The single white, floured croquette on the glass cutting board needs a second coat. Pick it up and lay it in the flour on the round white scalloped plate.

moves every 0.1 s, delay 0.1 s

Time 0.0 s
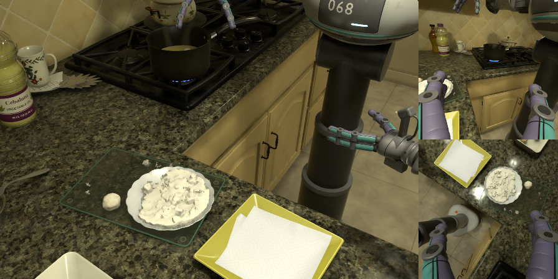C538 R497571427498590457400495493083t500450596i508549597m492549597e482552496 L557595380443507582582500558083t500550596i508451597m492451597e609546359

hold
R495506496500504500500t500504500i500496500m500496500
R486516488500511500500t500507500i500493500m500493500
R478524481499516499500t500510500i500490500m500490500
R474527477499518499500t500510500i500490500m500490500
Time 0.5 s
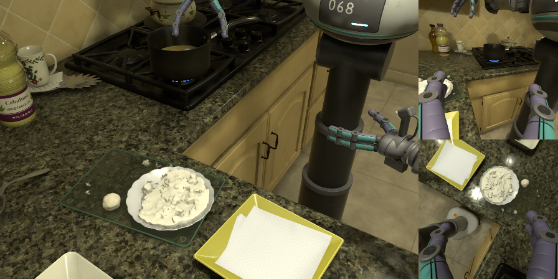C538 R493576424494590457400495503077t500455596i508544597m492544597e481553494 L557595380442507581582500558083t500550596i508451597m492451597e609546360

R474529478499518500500t500499500i500501500m500501500
R475529478499518500500t500496500i500501500m500501500
R475530479499519500500t500499499i500498499m500498499
R476531479499519500500t500504499i500497499m500497499
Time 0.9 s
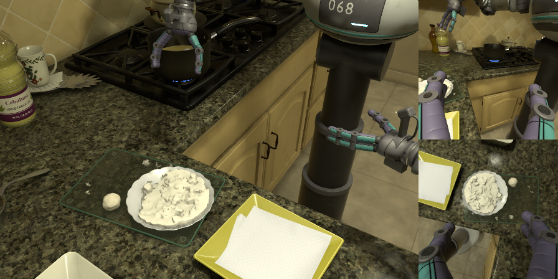C538 R482588414484590459405496530071t500457597i508540597m492540597e478556487 L557595380442507582582500558083t500550596i508451597m492451597e609546360

R476531480499518499500t500505500i500496500m500496500
R476531480499518499500t500502500i500499500m500499500
R477532481499519500500i500499500m500499500e498517476
R478533481499519500500t500501500i500499500m500499500e500519475
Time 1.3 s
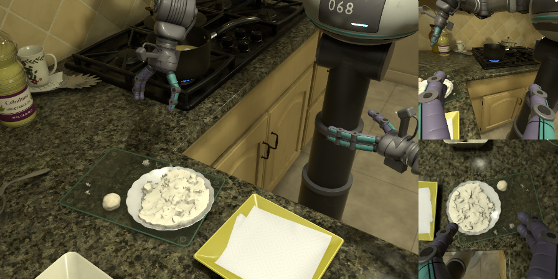C538 R473600406475589463414498551063t500462596i508536597m492536597e476561477 L557595380442507581582500558083t500550596i508451597m492451597e609546360

R479535482499519499500i500498500m500498500e502520474
R480536483499518499500
R481537485499518500500i500499500m500499500
R482538487499519500500t500502500i500501500m500501500
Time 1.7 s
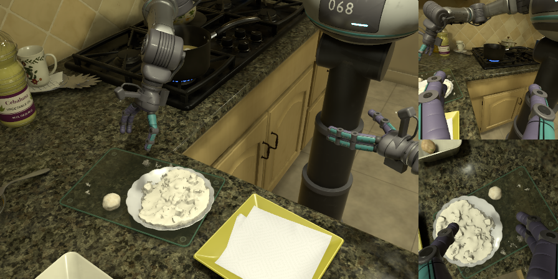C538 R463615398467589470432499573061t500462596i508535597m492535597e477570466 L557595380442507581582500558083t500550596i508451597m492451597e609546360

R485536489500517500500i500501500m500501500
R489533492500515500500t500501500
R493523496499510500500
hold
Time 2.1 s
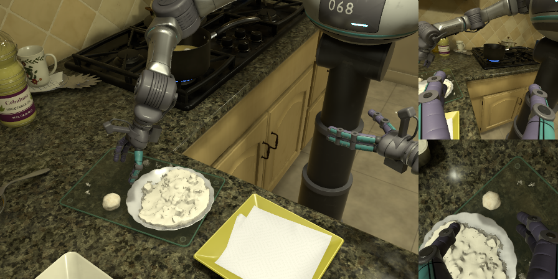C538 R457632393460589480454500589060t500464596i508535597m492535597e481577456 L557595380442507581582500558083t500550596i508451597m492451597e609546360

R500501501500501500500
hold
R500500500
R496505499t500504500i500496500m500496500
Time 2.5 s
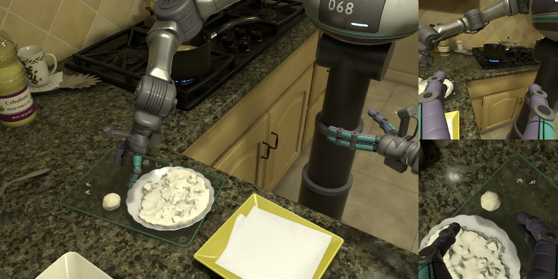C538 R456633393460589480456500590060t500464596i508535597m492535597e482578454 L557595380442507581582500558083t500550596i508451597m492451597e609546360

R491513498t500505500i500495500m500495500
R487520497i500495500m500495500
R486524496i500495500m500495500
R487524496t500502500i500497500m500497500
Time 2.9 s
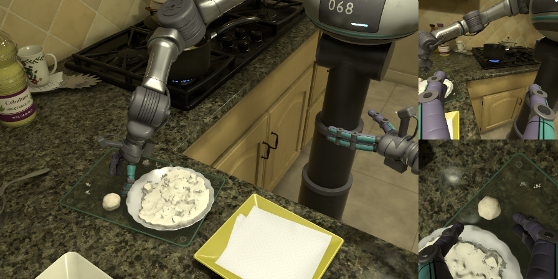C538 R452639392460589480456500590051t500468596i508531597m492531597e484580451 L557595380442507581582500558083t500550596i508451597m492451597e609546360

R490522497
R493519498t500499500
R495515499t500499500i500498500m500498500
R498509499t500500499i500499500m500499500
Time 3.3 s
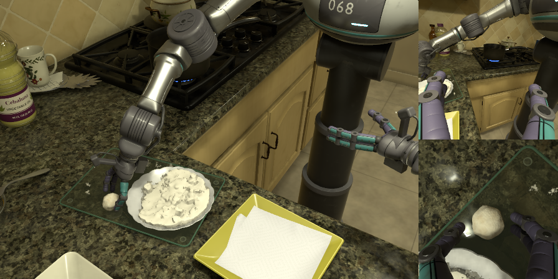C538 R448648391460589480456500590048t500469596i508528597m492528597e490584443 L557595380442507581582500558083t500550596i508451597m492451597e609546360

R499503500t500501500i500499500m500499500
Rt500502500
Ri500501500m500501500
hold
Rt500501500
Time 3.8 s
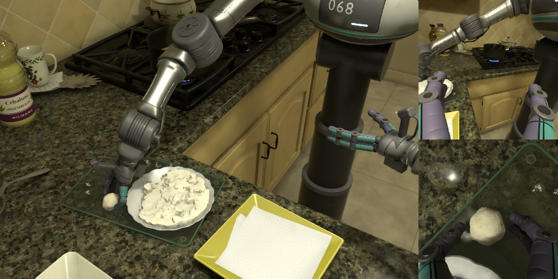C538 R448650390460589480456500590046t500471596i508528597m492528597e492585440 L557595380442507581582500558083t500550596i508451597m492451597e609546360

Rt500502500i500498500m500498500
Rt500505500i500495500m500495500
Rt500505500
Rt500505500i500495500m500495500
Rt500505500i500495500m500495500
Rt500501500i500499500m500499500
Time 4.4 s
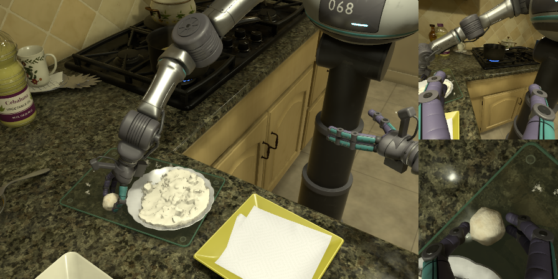C538 R448650391460589480456500590036t500476596i508523597m492523597e492585440 L557595380442507581582500558083t500550596i508451597m492451597e609546360

Rt500501500i500499500m500499500
Rt500501500i500499500m500499500
Rt500502500
hold
Ri500499500m500499500
R500498500i500499500m500498500
R501494500t500501500
R501486500t500502500i500499500
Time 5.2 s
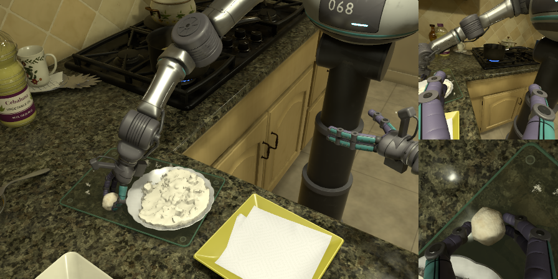C538 R448650390460589480456500590031t500479596i508521597m492521597e492585440 L557595380442507581582500558083t500550596i508451597m492451597e609546360

R502479500i500499500
R505474499i500498500
R506475499e489492515
R504484500m500498500
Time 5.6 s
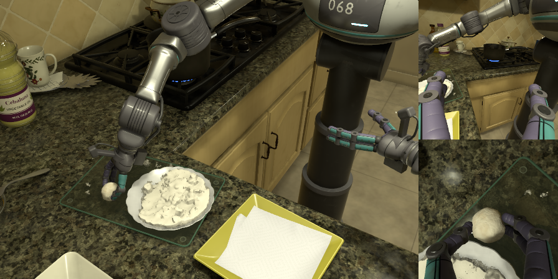C538 R449640390459589480456500590029t500480596i508519597m492520597e486581445 L557595380442507581582500558083t500550596i508451597m492451597e609546360

hold
hold
R502500500
R510497500500498499500t500502500
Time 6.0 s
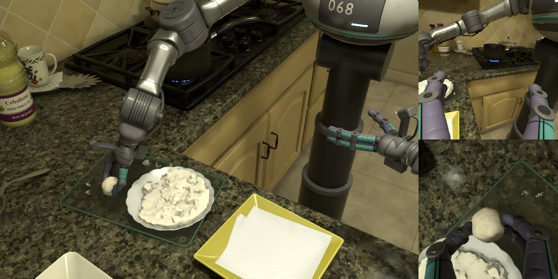C538 R450638390460589480456500590028t500480596i508519597m492519597e485580448 L557595380442507581582500558083t500550596i508451597m492451597e609546360

R520494501501495499500
R529493501501493499500
R535494501501493499500i500499500
R539498501501492498500m500498500
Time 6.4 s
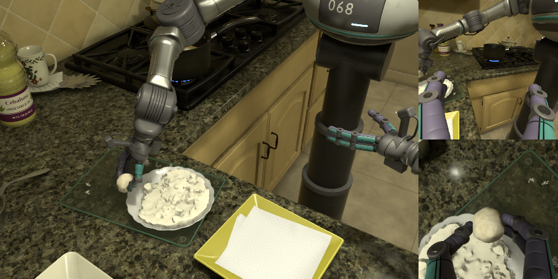C538 R459636391462590478449500586027t500481596i508519597m492519597e483579451 L557595380442507581582500558083t500550596i508451597m492451597e609546360

R540504501501491498500
R535512500501492498500
R527520500501494498500i500499500
R517523500
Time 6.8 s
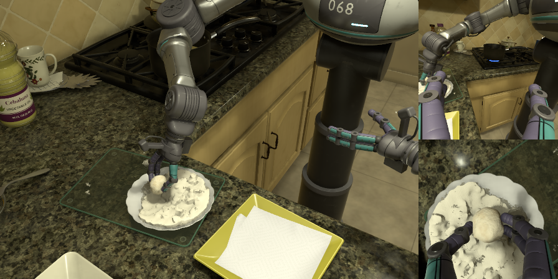C538 R475639391467591475440500580026t500481596i508518597m492518597e483580454 L557595380442507581582500558083t500550596i508451597m492451597e609546360

R509522501500499500500
R504518501i500499500e507511498
R501513500t500502500
R500506500
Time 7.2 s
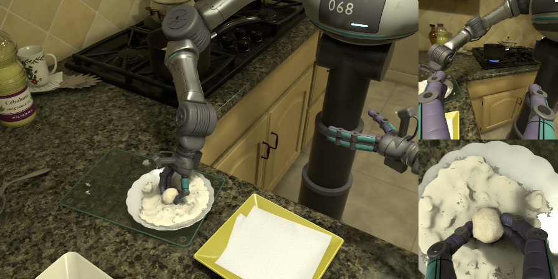C538 R478647391468591475438500579026t500481596i508518597m492518597e486585453 L557595380442507581582500558083t500550596i508451597m492451597e609546360

Ri500499500
Ri500498500
R500500500m500498499
hold
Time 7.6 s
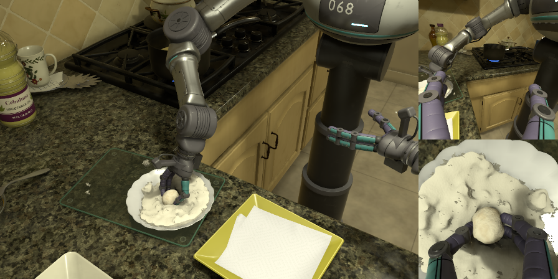C538 R478648391468591475438500579025t500482596i508518597m492518597e487586452 L557595380442507581582500558083t500550596i508451597m492451597e609546360

Rt500497501i500503501m500503501
R500499500t500484503i500517503m500516503
R500494500t500473500i500529500m500527501
R500488501t500473498i500528498m500527498
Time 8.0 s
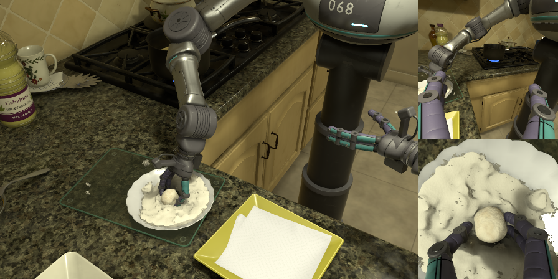C538 R478648391468591475438500579042t500473599i508526600m492526599e487586452 L557595380442507581582500558083t500550596i508451597m492451597e609546360

R502479502
R504470503i500508498m500509498
R506462505
R509457507
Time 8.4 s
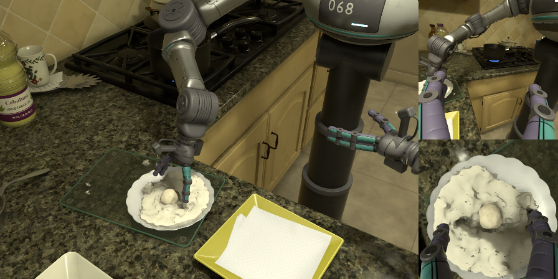C538 R479638392468591475438500579083t500451596i508549597m492549597e484582454 L557595380442507581582500558083t500550596i508451597m492451597e609546360

R511460508e492486510
R511468508e495491508
R507481506
hold
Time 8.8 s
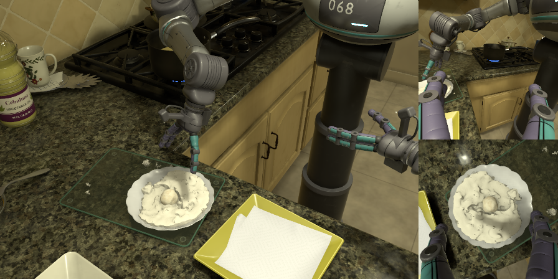C538 R484623395468591475438500579083t500450596i508549597m492549597e480576458 L557595380442507581582500558083t500550596i508451597m492451597e609546360

R500498500
hold
hold
hold
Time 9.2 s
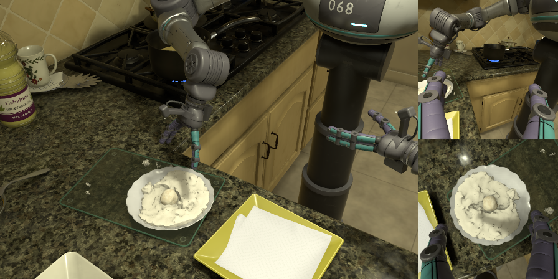C538 R484622396468591475438500579083t500450596i508549597m492549597e480575459 L557595380442507582582500558083t500550596i508451597m492451597e609546360

hold
hold
hold
hold
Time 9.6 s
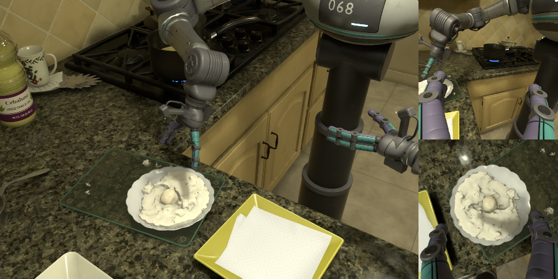C538 R484622396468591475438500579083t500450596i508549597m492549597e480575459 L557595380442507581582500558083t500550596i508451597m492451597e609546360

done
